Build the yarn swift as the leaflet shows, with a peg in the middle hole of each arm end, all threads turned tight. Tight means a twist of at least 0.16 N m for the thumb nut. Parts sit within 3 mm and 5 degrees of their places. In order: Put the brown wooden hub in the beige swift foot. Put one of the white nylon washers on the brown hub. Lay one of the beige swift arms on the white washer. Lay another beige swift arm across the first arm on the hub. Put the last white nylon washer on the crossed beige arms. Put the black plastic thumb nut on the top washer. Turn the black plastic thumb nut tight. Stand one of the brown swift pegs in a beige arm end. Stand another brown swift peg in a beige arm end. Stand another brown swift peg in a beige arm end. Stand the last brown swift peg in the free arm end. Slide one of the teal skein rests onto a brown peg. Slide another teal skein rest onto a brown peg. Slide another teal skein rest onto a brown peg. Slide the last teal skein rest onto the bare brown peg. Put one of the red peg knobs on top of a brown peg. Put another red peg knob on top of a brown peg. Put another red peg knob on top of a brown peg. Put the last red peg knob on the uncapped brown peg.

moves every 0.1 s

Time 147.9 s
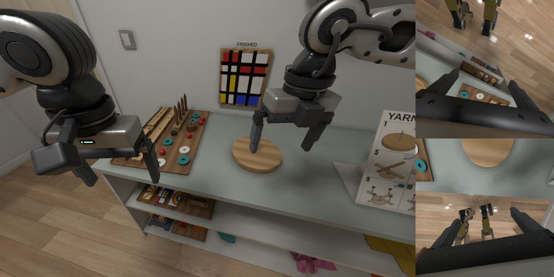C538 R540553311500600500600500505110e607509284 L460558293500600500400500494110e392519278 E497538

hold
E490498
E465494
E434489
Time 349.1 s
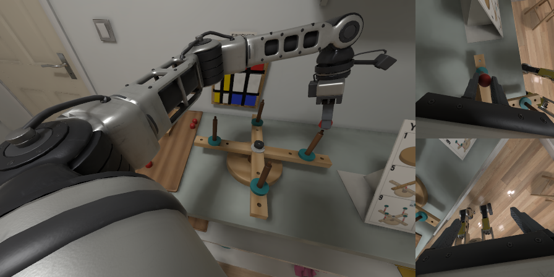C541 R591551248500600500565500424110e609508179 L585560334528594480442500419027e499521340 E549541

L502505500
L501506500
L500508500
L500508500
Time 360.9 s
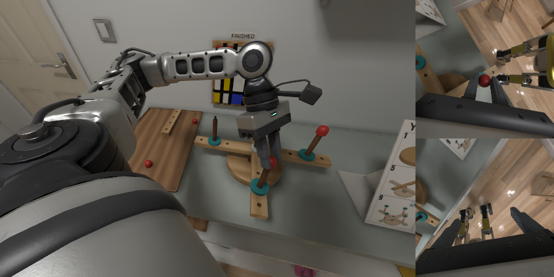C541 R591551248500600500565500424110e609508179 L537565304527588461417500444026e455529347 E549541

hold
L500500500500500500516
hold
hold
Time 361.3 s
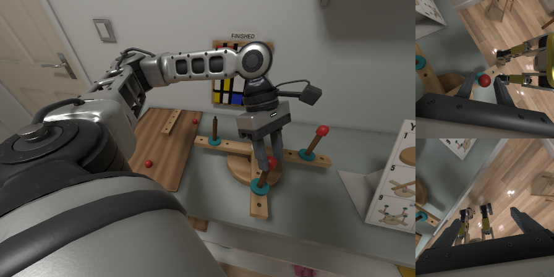C541 R591551248500600500565500424110e609508179 L537565304527588461417500444042e455529347 E549541

hold
L500499500
L500494500
L500488500
L500481501
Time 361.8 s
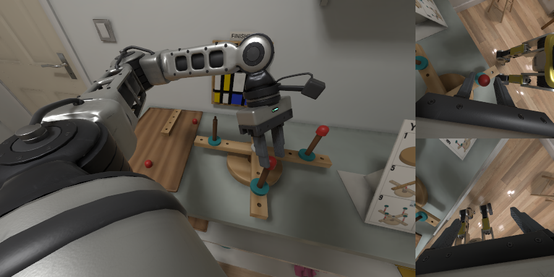C541 R591551248500600500565500424110e609508179 L537561304527588461418500443042e455528347 E549541

L499478504
L497481514500499500500
L496486525500497500500
L494495536500493500500
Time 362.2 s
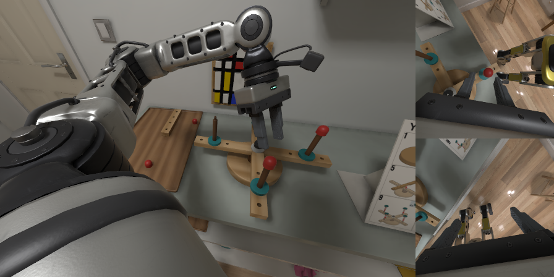C541 R591551248500600500565500424110e609508179 L536554312528588462419500441042e454526347 E549541

L493504545500490500500
L492510550500487500500
L492514551500485500500
L491517550500484501500
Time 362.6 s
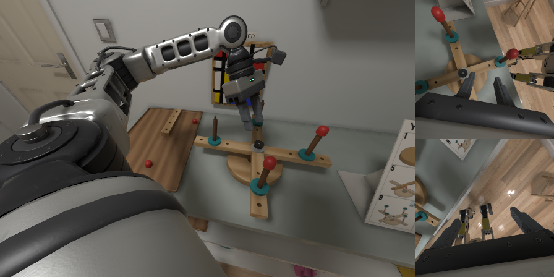C541 R591551248500600500565500424110e609508179 L533559334535588468433500425042e445528345 E549541

L490518550501484501500
L489518549501484500500
L487518548500484500493
L484519547500484500500e488501496
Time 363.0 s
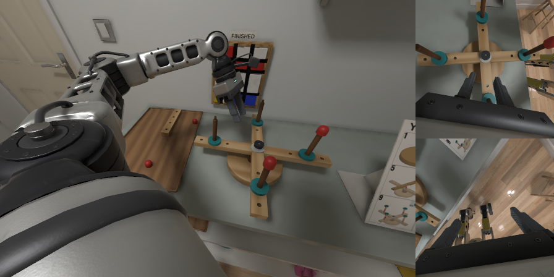C541 R591551248500600500565500424110e609508179 L527567356541588477454499411035e439530343 E549541

L482519547501485500500e489500496
L479518546501485500500e490502495
L477518544500484500500e490502496
L474518543500484500500
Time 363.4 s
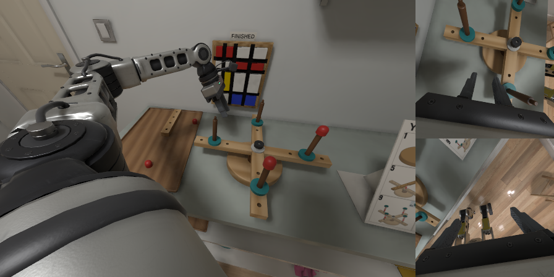C541 R591551248500600500565500424110e609508179 L518575376546588488476499403035e434531341 E549541

L472518542501484500500
L470518540501484500500
L469518539500485500500
L468519538500485500500
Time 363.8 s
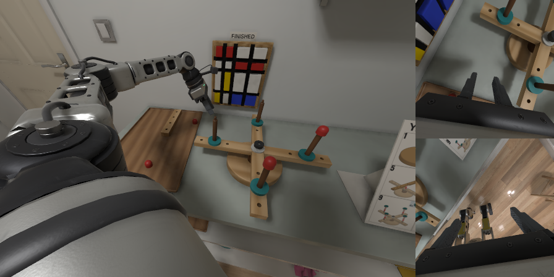C541 R591551248500600500565500424110e609508179 L504583394547588499499499400035e432532340 E549541

L468520537501484500500
L467521537501484500500
L468523535500486500500
L473526530500490501500
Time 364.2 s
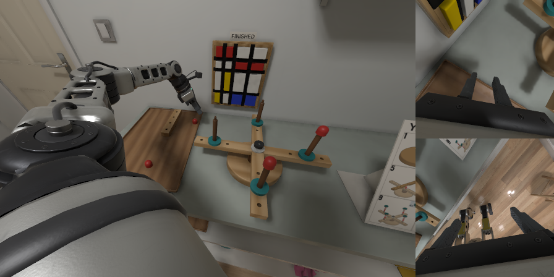C541 R591551248500600500565500424110e609508179 L490593410546588510521499402035e433534340 E549541

L478527525501494501500
L486523515
L494516507500499500500
L499508502
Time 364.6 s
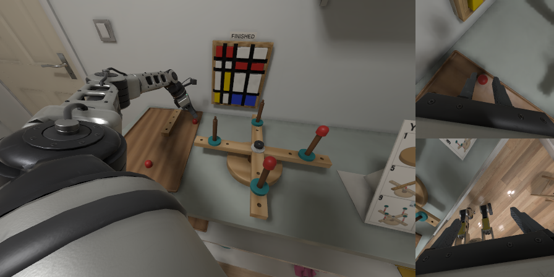C541 R591551248500600500565500424110e609508179 L485602415546588511525500403035e438538342 E549541

L500502500
hold
hold
L500505500
L500511500
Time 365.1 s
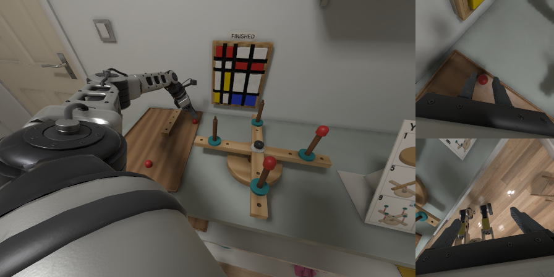C541 R591551248500600500565500424110e609508179 L485603415545588512525500403035e438538342 E549541

L500516500
L500518500e506504502
L500516500
L500512501
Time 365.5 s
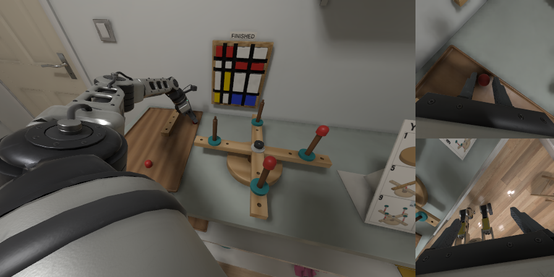C541 R591551248500600500565500424110e609508179 L485610415546588512525500403035e440540343 E549541

L500508500
L500504500
L500501500
hold
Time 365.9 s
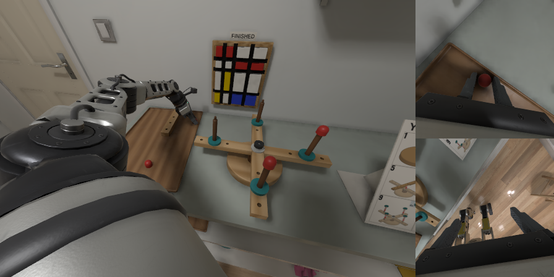C541 R591551248500600500565500424110e609508179 L485612415546588512525500403035e441541343 E549541

L500500500500500500465
hold
hold
hold
L500499500
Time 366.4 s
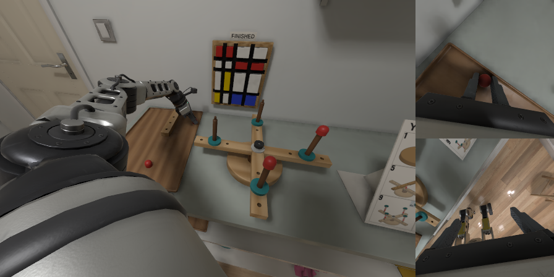C541 R591551248500600500565500424110e609508179 L485612415546588512525500403027e441541343 E549541

L500493500
L500486500
L502476499500501500500
L505467497500502500500
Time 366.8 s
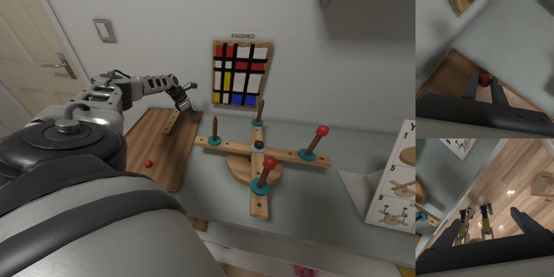C541 R591551248500600500565500424110e609508179 L486604415546588511524500403027e439539342 E549541

L509462495500503500500
L513462493500504500500
L517464491500505500500
L522466489500505500500
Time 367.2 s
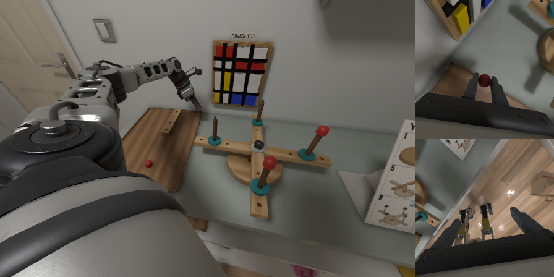C541 R591551248500600500565500424110e609508179 L492588412546588509518500402027e436534342 E549541

L526468487500506500500
L530470485500506500500
L534472483499506500500
Re500500500 L537473481499506499500e511491505
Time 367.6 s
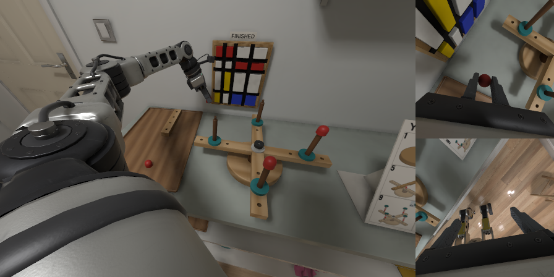C541 R591551248500600500565500424110e609508179 L506575405547588504509500400027e439531343 E549541

L540476480500506500500
L542478479500507500500
L543480478500507500500
L544482477500506499500
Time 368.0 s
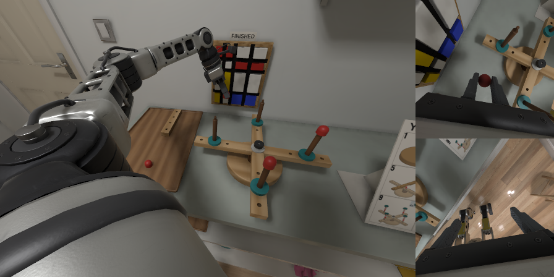C541 R590551248500600500565500424110e609508179 L524565395547588500499500400027e446528345 E549541

L545484477500506499500
L544486477500506500500
L542488479500505500500
L538490482500504500500e527492503
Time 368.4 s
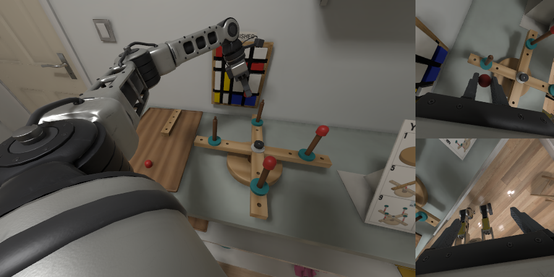C541 R590551248500600500565500424110e609508179 L543559385547588496491500400027e458527348 E549541

L528493487
L517496491
L507499496
hold
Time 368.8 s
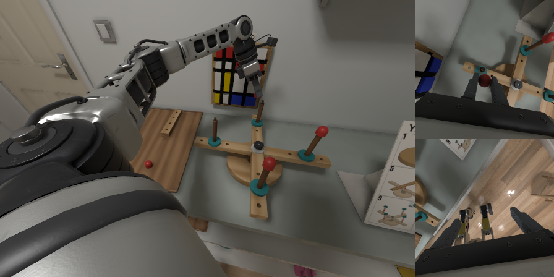C541 R590552248500600500565500424110e609508179 L550558382547588495490500401027e464525348 E549541

hold
L503501501
L507502501
L511502501
L512503502
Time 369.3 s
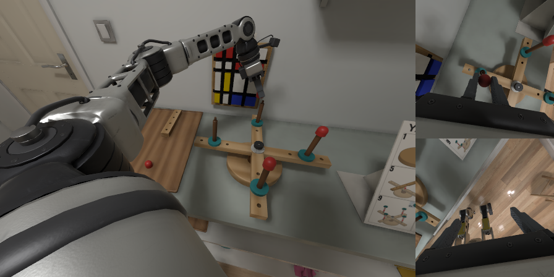C541 R591552248500600500565500424110e609508179 L553559382547588495490500401027e467525348 E549541

L511504502
L508504501
L505504501
L502504501
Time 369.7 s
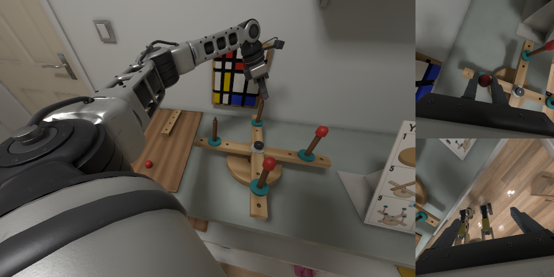C541 R590552248500600500565500424110e609508179 L556560383547588495490500401027e471526348 E549541

L501506500
L500508500
L500508500
L500507500
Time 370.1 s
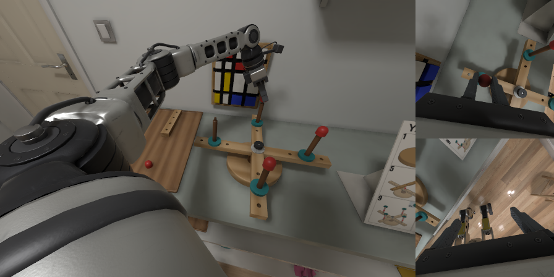C541 R591552248500600500565500424110e609508179 L557564383547588495490500401027e470527348 E549541

L500506500
L500505500
L500503500
hold
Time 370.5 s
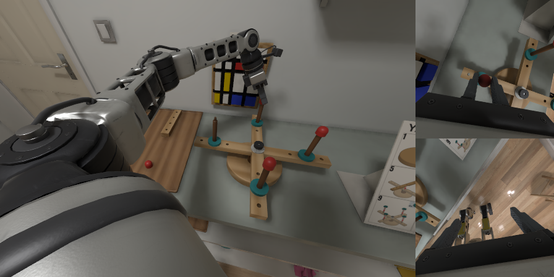C541 R591552248500600500565500424110e609508179 L557566383547588495490500401027e470528348 E549541

hold
L500500500500500500515
hold
hold
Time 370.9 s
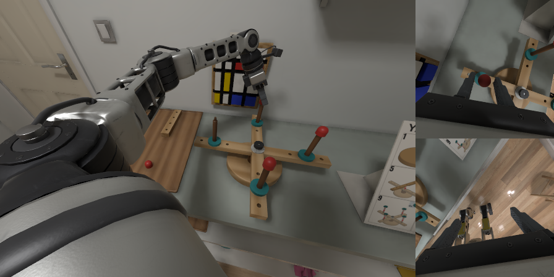C541 R591552248500600500565500424110e609508179 L557566383547588495490500401042e470528348 E549541

hold
L500499500
L500493500
L500486500
L498480500
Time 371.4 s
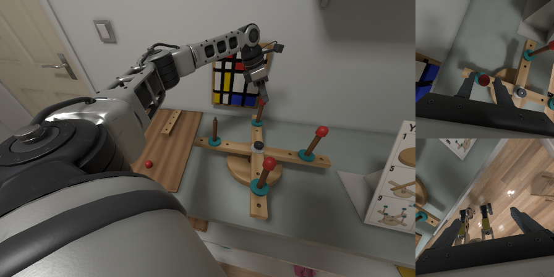C541 R591552248500600500565500424110e609508179 L556562383547588495490500401042e471527348 E549541

L494477500
L482480499
L469488498500502500500
L457499497500504501500e462500498
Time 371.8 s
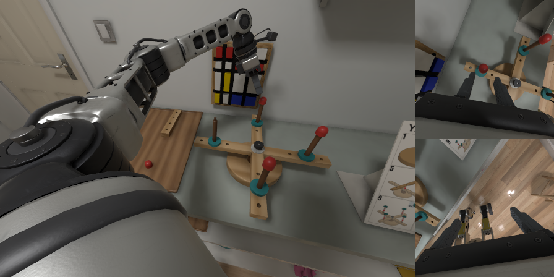C541 R590552248500600500565500424110e609508179 L546555382547588495488500401042e464525348 E549541

L450507496500506502500e456502495
L447513496500507502500
L446517496500507502500
L447519495500507502500
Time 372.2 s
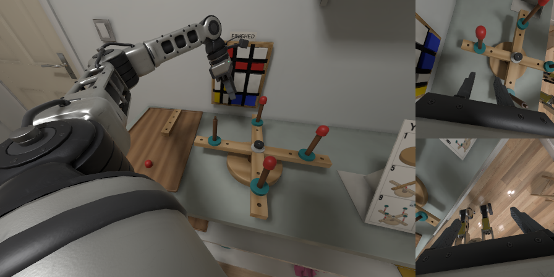C541 R591551248500600500565500424110e609508179 L523560381543590491478501402042e445526345 E549541

L448519493500507502500
L448520490500508502500
L449520488500508502500
L450520485500507502500
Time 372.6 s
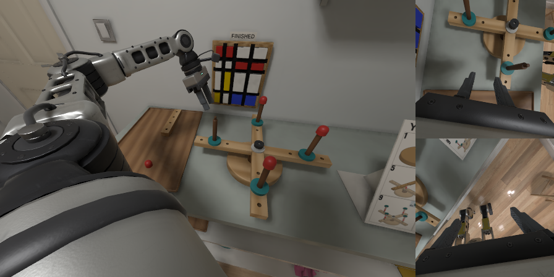C541 R591551248500600500565500424110e609508179 L500569376540591487467501406042e427529337 E549541

L450520482500507502500
L451520480500507503500
L453520477501507502500
L454520474501507502500e470500468
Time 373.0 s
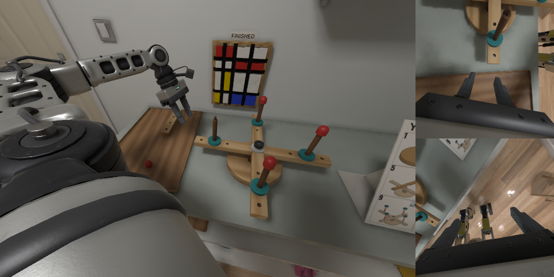C541 R591551248500600500565500424110e609508179 L481577368536592484459501409042e412528324 E549541

L455520472500507502500e473501467
L457519471500508502500e476500466
L458520470501508502500e478499464
L458523470501507502500
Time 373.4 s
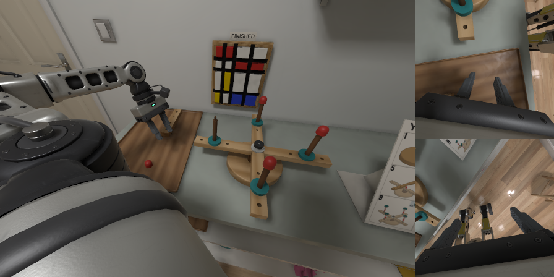C541 R591551248500600500565500424110e609508179 L462586355531593482448501414042e400529309 E549541

L459524471501506502500
L464527474500505501500
L470529478500503501500e492501476
L481525486
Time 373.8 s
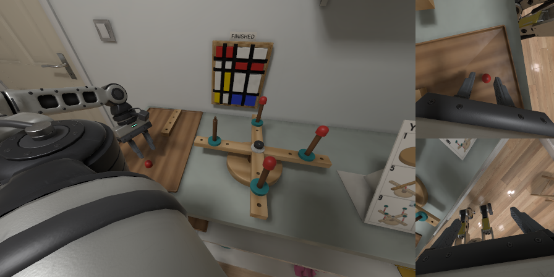C541 R590551248500600500565500424110e609508179 L444599343528594480442500418042e395528295 E549541

L492517494
L497509499
hold
hold
hold
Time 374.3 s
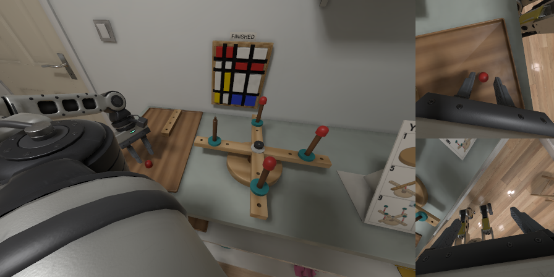C541 R591552248500600500565500424110e609508179 L443603342528594480442500418042e394528293 E549541

hold
L500505500
L500511500500501500500
L500515500
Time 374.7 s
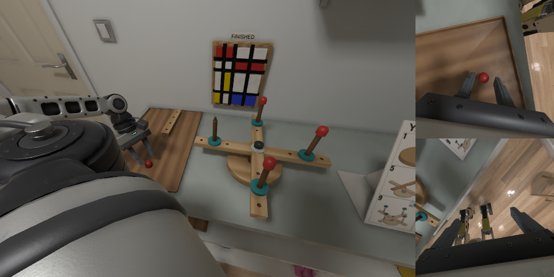C541 R591552248500600500565500424110e609508179 L443606342528594480441500419042e394529294 E549541

L500517500500500500500
L500516500
L500513500
L500508500
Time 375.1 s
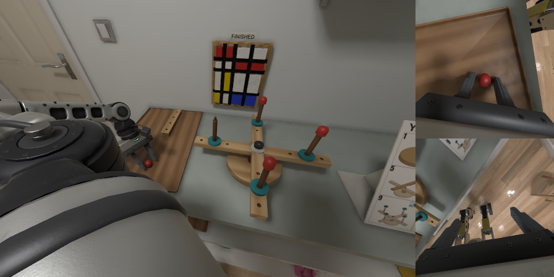C541 R591552248500600500565500424110e609508179 L443612342528594480442500419042e395529297 E549541

L500504500
hold
hold
L500500500500500500460
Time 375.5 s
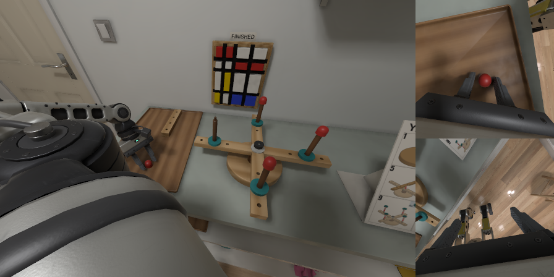C541 R591552248500600500565500424110e609508179 L443613342528594480442500419042e395530297 E549541

L500500500500500500460
L500500500500500500469
hold
L500499500
L500493500e498503496
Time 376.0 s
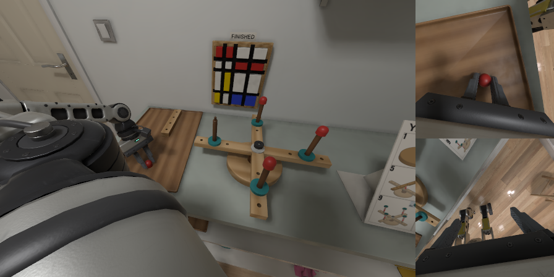C541 R591552248500600500565500424110e609508179 L443612342528594480442500419026e395530297 E549541

L502485500
L508474501
L516465503
L525461506
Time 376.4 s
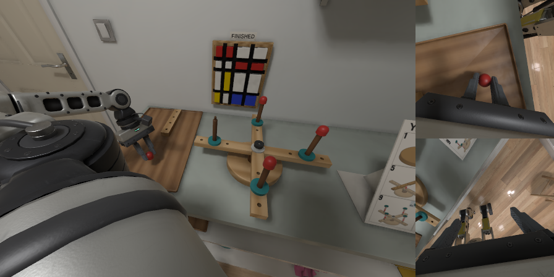C541 R591551248500600500565500424110e609508179 L448599343528594480442500419026e395528296 E549541

L533460507e505500515
L537461508e508503521
L539462509
L541464508
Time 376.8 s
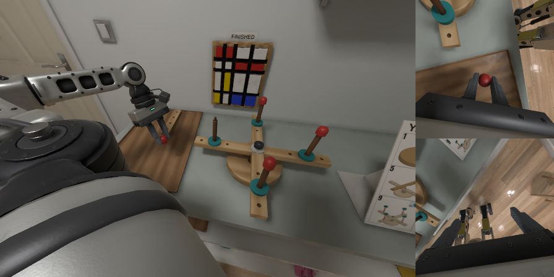C541 R591552248500600500565500424110e609508179 L465583347528594480442500419026e398528305 E549541

L541466509
L542467509
L543467510
L543467510
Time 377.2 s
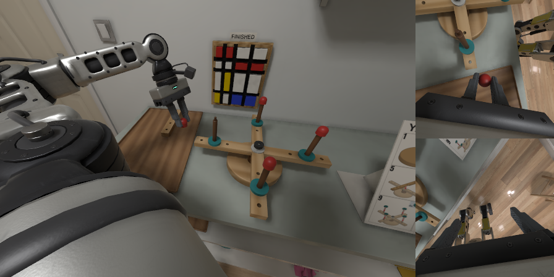C541 R591552248500600500565500424110e609508179 L481569350528594480442500419026e408528320 E549541

L543469509
L540475509
L536482508
L525492505
